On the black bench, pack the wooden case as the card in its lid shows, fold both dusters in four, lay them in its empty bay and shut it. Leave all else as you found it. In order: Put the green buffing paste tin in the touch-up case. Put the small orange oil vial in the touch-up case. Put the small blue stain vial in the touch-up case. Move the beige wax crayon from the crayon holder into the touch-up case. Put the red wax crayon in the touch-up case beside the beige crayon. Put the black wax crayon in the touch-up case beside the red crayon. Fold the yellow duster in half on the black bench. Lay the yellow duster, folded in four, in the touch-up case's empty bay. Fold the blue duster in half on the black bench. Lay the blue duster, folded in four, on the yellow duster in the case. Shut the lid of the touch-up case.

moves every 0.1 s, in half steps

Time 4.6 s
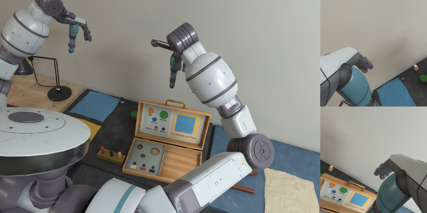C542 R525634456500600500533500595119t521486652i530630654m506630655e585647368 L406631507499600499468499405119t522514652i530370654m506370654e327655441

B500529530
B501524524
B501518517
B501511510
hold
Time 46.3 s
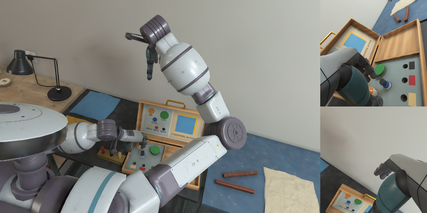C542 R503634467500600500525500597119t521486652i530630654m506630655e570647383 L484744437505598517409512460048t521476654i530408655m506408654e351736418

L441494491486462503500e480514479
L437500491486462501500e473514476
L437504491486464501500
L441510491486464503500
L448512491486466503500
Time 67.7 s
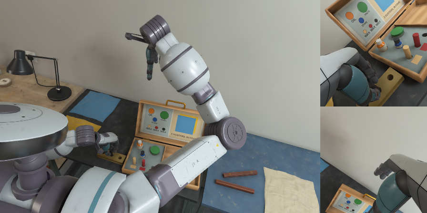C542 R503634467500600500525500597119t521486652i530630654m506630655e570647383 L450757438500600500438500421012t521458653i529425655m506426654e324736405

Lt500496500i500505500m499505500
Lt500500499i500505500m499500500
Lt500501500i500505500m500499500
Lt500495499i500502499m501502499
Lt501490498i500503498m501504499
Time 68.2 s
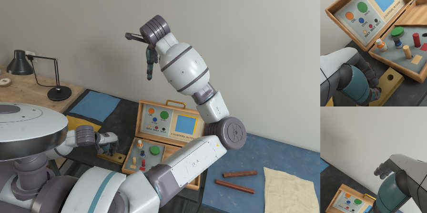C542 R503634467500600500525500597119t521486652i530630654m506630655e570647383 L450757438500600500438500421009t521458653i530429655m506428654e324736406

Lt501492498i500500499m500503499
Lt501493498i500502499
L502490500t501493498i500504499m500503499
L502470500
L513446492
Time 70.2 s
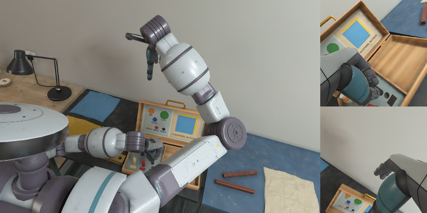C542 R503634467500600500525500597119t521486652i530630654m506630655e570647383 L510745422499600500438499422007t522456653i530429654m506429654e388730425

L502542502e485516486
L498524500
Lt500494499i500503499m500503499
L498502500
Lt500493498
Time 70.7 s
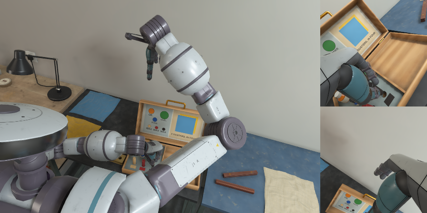C542 R503634467500600500525500597119t521486652i530630654m506630655e570647383 L509749422500600500438500422007t522456653i530429654m506429655e386732424

hold
L500504500
L502508498
L502512498
L502510498
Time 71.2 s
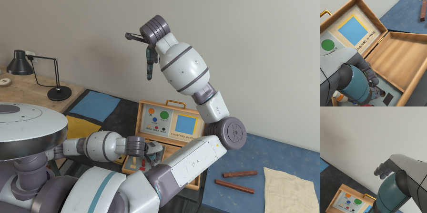C542 R503634467500600500525500597119t521486652i530630654m506630655e570647383 L510751421500600500438500422007t522456653i530428654m506429655e386732423

L500512498
L499512496
L500512498
L502512498
L500512500
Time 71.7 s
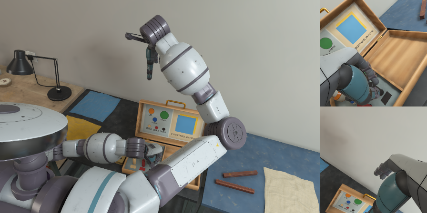C542 R503634467500600500525500597119t521486652i530630654m506630655e570647383 L510754421500600500438500422007t522456653i530428654m506429655e385734422

L500514500
L500512500
L500512500
L500512500
L500512500
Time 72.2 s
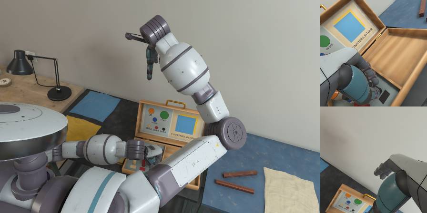C542 R503634467500600500525500597119t521486652i530630654m506630655e570647383 L510757421500600500438500422007t522456653i530428654m506429655e384735421

hold
L500500500i499504499m501504498
Lt500492498i499505499
hold
Li500505498
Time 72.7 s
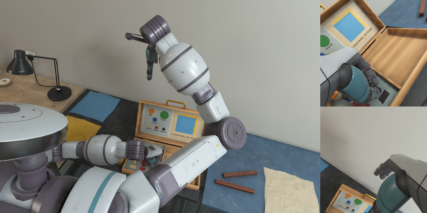C542 R503634467500600500525500597119t521486652i530630654m506630655e570647383 L510757421500600500438500422007t522456653i529429655m506429654e384735421

hold
hold
Lt499504500i500497500m500497500
Lt500503499i499497500
Lt500502499i499497500m501497500
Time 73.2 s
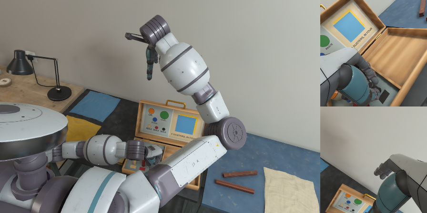C542 R503634467500600500525500597119t521486652i530630654m506630655e570647383 L510757421500600500438500422012t521459653i529426654m506426654e384735421

Lt500504500i499497500m501497500
Li499497500m501497500
Lt499503501i499497500m500497500
Li500497500m500497500
Li501497500m499497500
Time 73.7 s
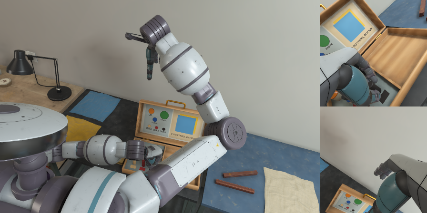C542 R503634467500600500525500597119t521486652i530630654m506630655e570647383 L510757421500600500438500422020t520462653i528422654m507422654e384735421

Li501497500
Lt500499500i501497500
Li500497500
Li500496500
Li500496500
Li500496500
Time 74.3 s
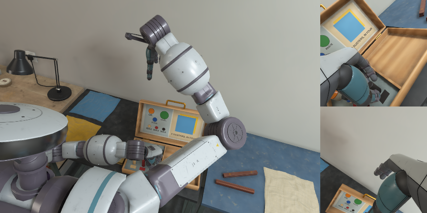C542 R503634467500600500525500597119t521486652i530630654m506630655e570647383 L510757421500600500438500422023t521462653i529416654m506420654e384735421

R496504501t500502501i500498501m500498500 L500494500t501505500i500502501m500497500
R487518505t500505501i500494501m500494500e505492493 L498474500t501508500i500499501m500494500
R475534507t500509501i500491501m500491500e508482488 L493450505500498500500t501511500i500496500m500491500
R463550511t500510501i500490500m500489500e510476486 L475428517500496500500t500511500i500492500m500490500
R454564513t500511500i500491500m500489500e500494500 L453426529
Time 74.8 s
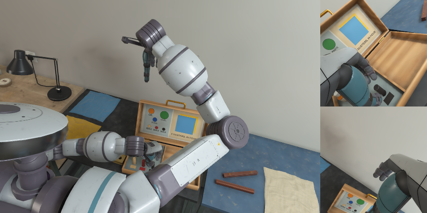C542 R500639467500600500525500597108t522494653i530621655m506623654e571644382 L509750422500600500439500421037t521470653i529413655m506413654e384732423

R446570516t500510500i500490500m500489500e490514514 L427444544500496500500
R440574517500498500500t500511500i500490500m500489500e484530523 L409470556500496500500
R441578519t500511500i500489500m500489500 L400494561498496502500
R440578517t500511500i500489500m500489500 L400506561498496502500
R442578515t500510500i500489500m500489500 L403510559500496500500
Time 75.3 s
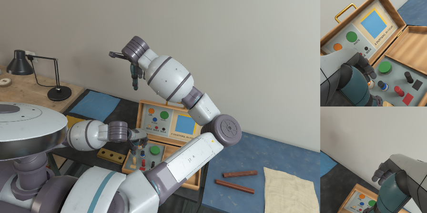C542 R485659472500600500524500597071t522512653i530603655m506604654e566650387 L486741435500600500441500419048t521476653i529408655m506408654e364729427

R444576515t500510500i500489500m500489500 L403512559500496500500e389484494
R444576515500498500500t500509500i500495500m500495500 L401512559500496500500e389478492
R442576515t500502500i500496500m500495500 L400512561e390476488
R442578515t500502500m500498500 L401514559500496500500e394476479
R442578517t500501500i500496500 L402512561e398472478
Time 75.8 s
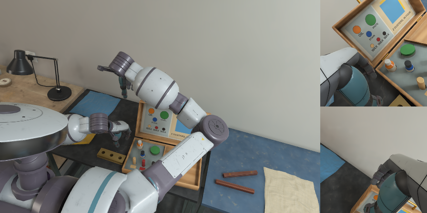C542 R471678475500600499524501597051t522521653i530593655m506593654e559660395 L462744450500600500444500417048t521476653i529408655m506408654e336724424

R442576517t500499500i500499500 L402512561500496500500e400470474
R442578515500498502500t500501500 L399516559e403470471
R442576515t500501500 L402514561500496500500e409464470
R442576517t500502500 L402512561500496500500
R442578517 L402512561500496500500
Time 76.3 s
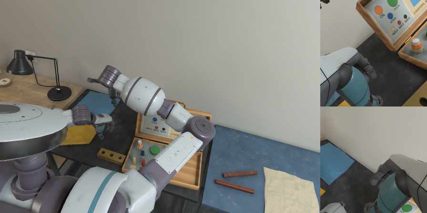C542 R456697480500600500523501597049t522523653i530592655m506593654e550669401 L437747465500600500446500416048t521476653i529408655m506408654e312716417

R442578515e460536524 L401514559500496500500
R444578515502498500500 L401514559
R444576517 L401512559500496500500
R442578515 L401512559
R442576515e453536521 L402512561500496500500e444454472
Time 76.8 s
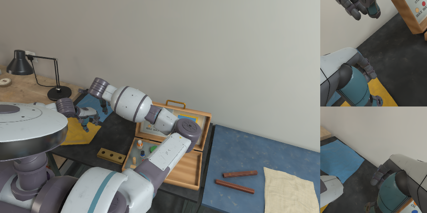C542 R442717483500600500522500598048t522523653i530592655m506593654e539679407 L412751480500600500449500414048t521476653i529408655m506408654e295706408

R442576515500498500500 L402512561500496500500
R444576517 L402512561500496500500
R442578515e445560510 L401514559500496500500
R444576517e445558508 L401514559
R444578515e445548508 L401514559502496500500
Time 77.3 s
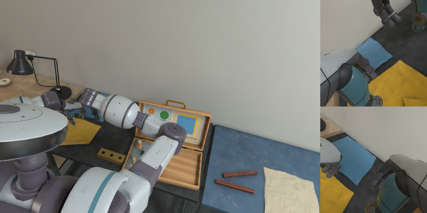C542 R427736487500600499521501598048t522523653i530592655m506593654e525691411 L388754495500600499451499413048t521476653i529408655m506408654e284696402

R446576516e449536510 L405516558
R448578514502498500500e450536505 L410526553500496500500
R454578513e454538503 L423536547500496500500
R459572512e458534502 L449540532
R467568508e465532498 L472540515500498502500
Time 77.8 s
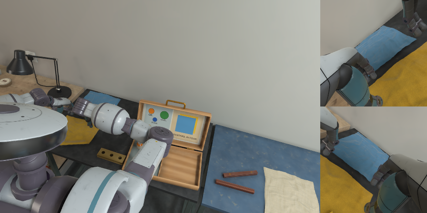C542 R415755491500600500520500598048t522523653i530592655m506593654e513699412 L368761507501600499454500411048t521476653i529408655m506408654e280693399

R478558504e477526496 L491526504
R488540502 L498506502
R498524500
hold
hold
